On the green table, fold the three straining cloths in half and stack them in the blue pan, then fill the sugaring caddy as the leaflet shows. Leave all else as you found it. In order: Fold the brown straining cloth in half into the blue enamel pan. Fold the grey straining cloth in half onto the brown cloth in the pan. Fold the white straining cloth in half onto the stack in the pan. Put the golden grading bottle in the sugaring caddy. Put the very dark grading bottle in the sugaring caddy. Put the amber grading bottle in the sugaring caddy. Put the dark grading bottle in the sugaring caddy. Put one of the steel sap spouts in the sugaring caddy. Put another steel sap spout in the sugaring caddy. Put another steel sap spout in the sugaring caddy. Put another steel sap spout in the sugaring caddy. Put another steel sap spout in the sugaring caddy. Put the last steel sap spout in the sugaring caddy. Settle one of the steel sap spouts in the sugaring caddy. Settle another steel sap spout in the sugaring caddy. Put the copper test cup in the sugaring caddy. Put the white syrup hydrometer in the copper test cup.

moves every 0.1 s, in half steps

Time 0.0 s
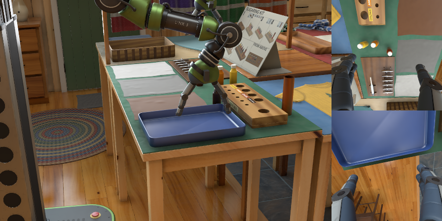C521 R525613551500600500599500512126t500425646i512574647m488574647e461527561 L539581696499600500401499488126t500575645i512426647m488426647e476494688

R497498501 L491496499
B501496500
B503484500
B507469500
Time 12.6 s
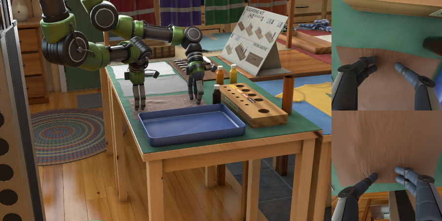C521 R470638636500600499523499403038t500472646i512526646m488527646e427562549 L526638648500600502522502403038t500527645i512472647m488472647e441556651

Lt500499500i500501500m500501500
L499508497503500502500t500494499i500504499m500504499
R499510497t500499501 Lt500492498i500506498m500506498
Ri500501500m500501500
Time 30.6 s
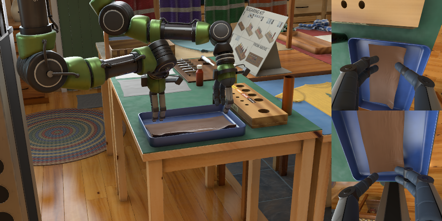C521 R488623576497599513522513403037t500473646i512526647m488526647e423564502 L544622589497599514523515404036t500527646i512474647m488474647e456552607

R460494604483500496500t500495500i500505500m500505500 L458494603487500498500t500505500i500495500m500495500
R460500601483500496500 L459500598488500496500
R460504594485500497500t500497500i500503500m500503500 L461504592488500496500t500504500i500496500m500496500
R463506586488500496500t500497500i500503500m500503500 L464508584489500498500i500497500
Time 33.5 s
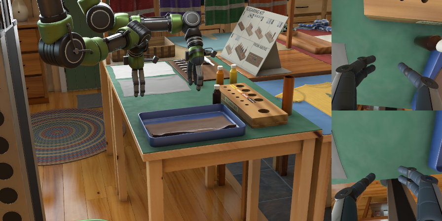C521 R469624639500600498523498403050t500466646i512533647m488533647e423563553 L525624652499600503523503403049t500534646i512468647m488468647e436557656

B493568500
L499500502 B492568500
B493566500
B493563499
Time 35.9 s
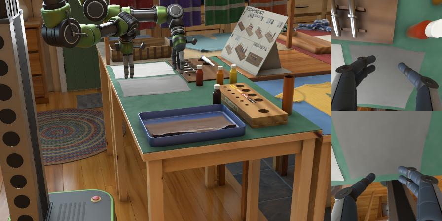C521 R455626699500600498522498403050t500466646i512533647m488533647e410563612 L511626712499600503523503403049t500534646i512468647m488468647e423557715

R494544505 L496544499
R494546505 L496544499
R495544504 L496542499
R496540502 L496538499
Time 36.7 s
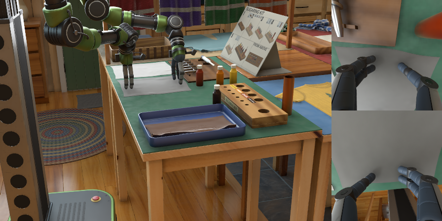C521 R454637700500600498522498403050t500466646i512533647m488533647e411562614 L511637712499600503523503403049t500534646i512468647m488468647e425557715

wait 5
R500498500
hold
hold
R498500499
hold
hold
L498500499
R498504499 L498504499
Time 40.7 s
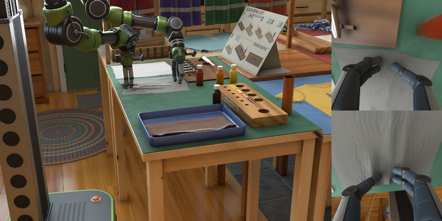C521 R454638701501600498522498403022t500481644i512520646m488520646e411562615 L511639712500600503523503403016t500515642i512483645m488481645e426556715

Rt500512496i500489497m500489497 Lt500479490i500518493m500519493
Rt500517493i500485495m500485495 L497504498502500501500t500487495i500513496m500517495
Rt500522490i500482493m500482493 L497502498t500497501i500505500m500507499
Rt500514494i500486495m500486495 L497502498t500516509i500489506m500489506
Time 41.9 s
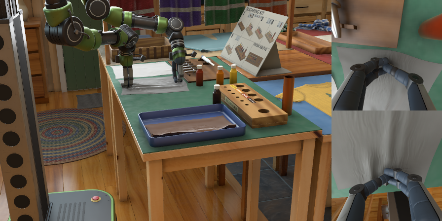C521 R454639701501600496523496403000t500498639i512503642m488508644e411562616 L511639713499600505523505403000t500500639i512496643m488496643e426556715

R498500499 L498500499500500500500t500510507i500492504m500492504
Lt500508507
Ri500489495 Lt500505505
Rm500482492 L499502502t500502503
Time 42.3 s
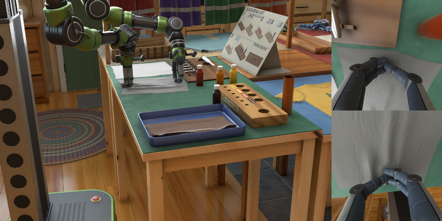C521 R454639700501600496522496403000t500498639i512502643m488508644e411562615 L511639712499600505523505403000t500503643i512492645m488492645e426556715

Rt500514492 Lt500500503
Ri500489494 Lt500502503i500499502m500498502
Rt500511494i500491495m500485493 Lt500516502i500495502m500495502
Rt500501501i500500499m500494498 Lt500519501i500495501m500495501
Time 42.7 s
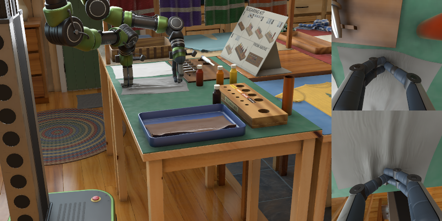C521 R454639700501600496522496403000t500498640i512502643m488507645e411562615 L511638712499600505523505403000t500506644i512490646m488490646e426556715

Rt500490505i500509503m500504501 Lt500520501i500493501m500493501
Rt500487505i500511503m500507502 Lt500516502i500492501
Rt500486505i500509503m500508502 Lt500513503i500493502m500493502
Ri500506502m500508503 Lt500508502i500498501m500498501
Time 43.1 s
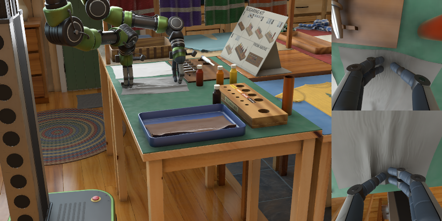C521 R454638701501600496522496403004t500490644i512511646m488511645e411562615 L511638713499600505523505403013t500516644i512486646m488487646e426556715

Rt500490504i500504502m500507503 Lt500496499i500506498m500505498
R499504497t500490503i500504501m500506502 L497504498t500487495i500512495m500512495
R499504497t500490503i500504501m500506502 Lt500481492i500517493m500517493
Rt500489503i500504501m500507502 L498500499i500512495m500512495
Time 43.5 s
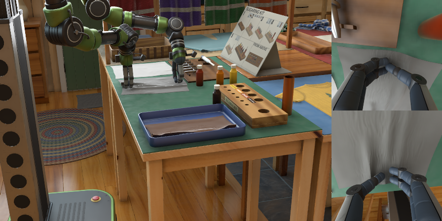C521 R454638700501600497522496403010t500487644i512514646m488514646e411562615 L511639712499600505523505403000t500505639i512497642m488497642e426556715

R498502499t500485503i500508501m500511502 Lt500494497i500505498m500504498
R498502499500500500500t500487503i500505501m500508502 L497498501t500502502i500497502m500497502
Rt500480502i500511500m500514501 L497500501498500499500t500516505i500484504m500483504
Rt500485502i500501500m500508501 Lt500516506i500485504m500485504
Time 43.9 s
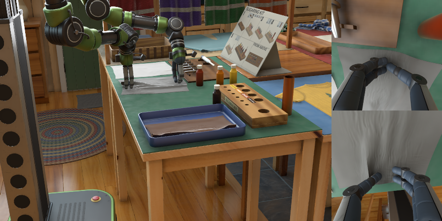C521 R454638700501600497522497403027t500478645i512522647m488523648e411562615 L511639712499600505523505403003t500511642i512491644m488491644e426556715

Rt500479500i500506499m500514499 Lt500516504i500482503m500483503
R497504501502500501500t500485501i500500499m500508499 Lt500514503i500485502m500485502
Rt500479500i500508500m500513499 L500504500497500501500t500518503i500483502m500484502
Rt500484500i500505500m500501500 Lt500519503i500486501m500485501
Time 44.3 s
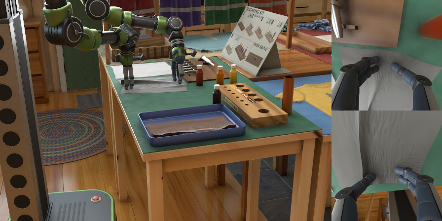C521 R454638701501600497522497403044t500467645i512525646m488533647e411562615 L511638713499600504523504403025t500518643i512476646m488477646e425556715

Rt500481499i500509500m500502500 Lt500523502i500485500m500484500
Ri500507500 Lt500524502i500487500m500487500
Rt500486499i500509500m500504500 L499506494498500499500t500528501i500486500m500489500
Rm500505500 Lt500527501m500501500
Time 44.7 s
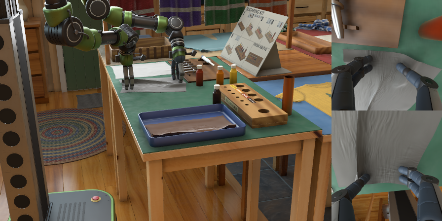C521 R454638701500600498522498403066t500451644i512535647m488535647e411562615 L511638713500600503523503403057t500533644i512459646m488460647e426556716

R497502498502498501500t500489500i500508500m500510500 Lt500532499i500489499m500497500
Rt500495500m500510500 L497506493500500500500i500501500m500501500
R498504496t500494500i500506500m500511500 L499506494500500500500t500528497i500499500m500494500
Rt500496500m500509499 L499506494i500502500m500494500
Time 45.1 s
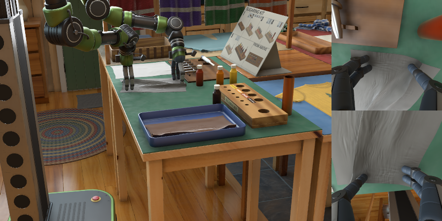C521 R454638701500600499523499403077t500448645i512541647m488543646e411562615 L511638713500600502523502403087t500561643i512454646m488459646e426556716

R498504496500500500500t500498500i500504500m500508499 L498506496500500500500t500509499m500494501
Rt500504501i500498500m500497500 Lt500485503i500508500m500507500
Rt500512501i500494500m500489501 Lt500468502i500517499m500517498
Rt500519500i500488499m500483500 Lt500457498i500525497m500525496
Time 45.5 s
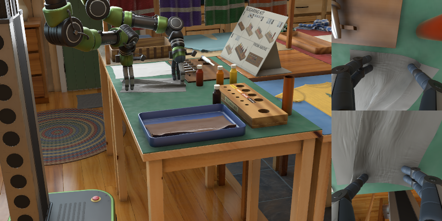C521 R454638701500600499522499403072t500453645i512539646m488543646e411562615 L511638712500600502523501403069t500551645i512463646m488467646e426556716

Rt500521499i500486499m500483499 Lt500462496i500522497m500523496
R498504499t500514498 Li500515498m500515498
Rt500508499i500493499m500488499 Lt500515502i500481502m500477503
Ri500495500m500491500 Lt500526504i500477503m500473504
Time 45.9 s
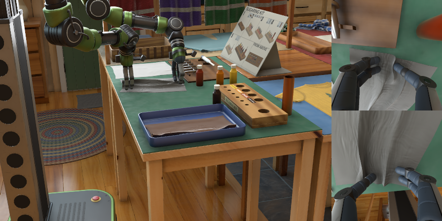C521 R454638700500600498523498403045t500468644i512527645m488533646e411562615 L511639712500600501523501403027t500524642i512478644m488480644e426556716

Rt500500501m500492500 Lt500531503i500473502m500475502
Ri500499501 Lt500526501i500481500m500483500
Lt500523500i500489500m500492500
Lt500519499i500500501m500498500
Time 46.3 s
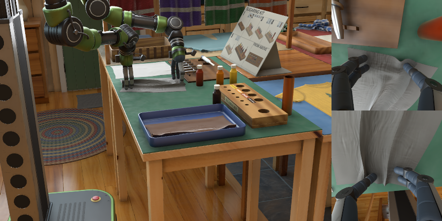C521 R454638701500600498523498403041t500470645i512524646m488532646e411562615 L511638713500600501523501403079t500548646i512450646m488453646e425556716

Rm500494500 Li500505500m500502500
Rt500498501 Li500506500
Lt500504499i500507500m500503500
Lt500501500i500507500m500503500
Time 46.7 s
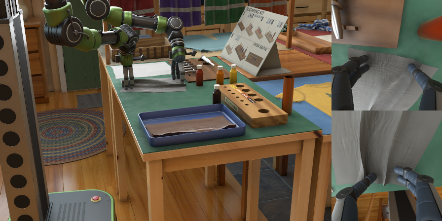C521 R454638701500600498523498403041t500469645i512524646m488531647e411562615 L511638713500600502523501403086t500556645i512452646m488454646e426556716

R498496499t500497501i500503501m500497500 L498500496t500499500m500504500
R498486499t500498501m500498500 L496490495t500497501i500507501
R498472499t500492500i500513500m500507500 L497476493t500495501
R499458497503500499500t500500499i500505500m500501500 L498460492500500500500t500493501i500504501m500501501
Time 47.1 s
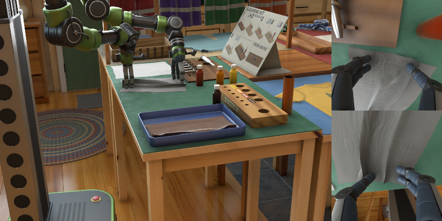C521 R454637700500600498522498403046t500466646i512528647m488530647e411563614 L511638713500600502523502403079t500553645i512458647m488457646e425556716

R499450494t500497500i500508500m500506500 L501448488t500493500i500499500m500499500
R498448492t500501500i500502500m500501500 L501444481497500501500t500499500i500502500m500502500
R500452490i500501500 L501450474t500493500i500505500m500505500
R501458488502500501500t500501500i500499500m500499500 L502456470t500488500
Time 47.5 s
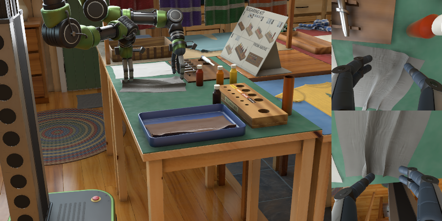C521 R454628700500600500523500403052t500465646i512534647m488534647e409563612 L511629710500600501523501403068t500546646i512462647m488460647e423557715

R502466489 L502464472i500505500m500505500
R501474491t500501500 L503472475t500495500i500505500m500505500
R499482494 L501480481t500495500m500505500
Lt500496499i500504499m500503500
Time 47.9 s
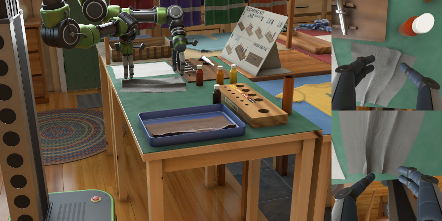C521 R455625698500600500523500403051t500466646i512534647m488534647e409563611 L512625706499600500523501403053t500536646i512467647m488465647e423557714

Lt500499500i500501500m500501500
L498498499t500499500m500502500
Li500499500
Lm500501500
Rt500502500i500498500m500498500 Lt500498500i500502500m500502500
R499498494t500503499i500497499 L497500491t500497499i500503499
R497500491t500501500i500499500m500499500 L495500479t500499500i500501500m500501500
